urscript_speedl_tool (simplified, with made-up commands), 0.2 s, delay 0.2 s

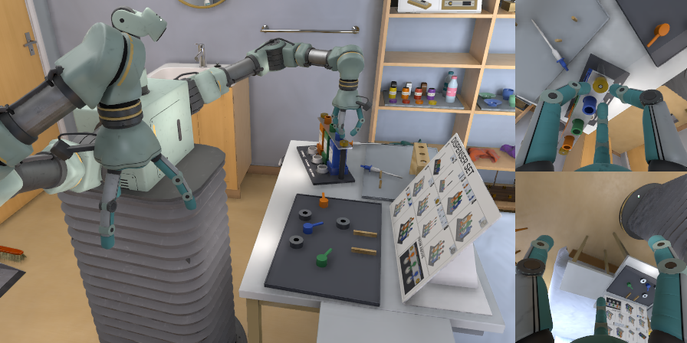R -198 362 561, 0 100 0, 30 0 95, 142, tips 0 -82 147, 71 41 147, -71 41 147. L 278 548 1298, 0 100 0, -46 -1 -89, 31, tips 0 23 146, 23 -13 147, -20 -8 145. Base. Camera 1537, -1 47 88, 100 2 0

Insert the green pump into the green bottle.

right: speedl(in_tool([0.000, 0.000, 0.000, 0.00, 0.00, 0.00]), a=5)
right: rq_move(0)
right: set_thumb([0.000, 0.000, 0.000])
right: set_index([0.000, 0.000, 0.000])
right: set_middle([0.000, 0.000, 0.000])
left: speedl(in_tool([0.001, -0.002, -0.002, 0.00, 0.00, 0.00]), a=5)
left: rq_move(194)
left: set_thumb([0.000, 0.000, 0.000])
left: set_index([0.000, 0.000, 0.000])
left: set_middle([-0.001, -0.006, 0.000])
set_base([0.000, 0.000, 0.00])
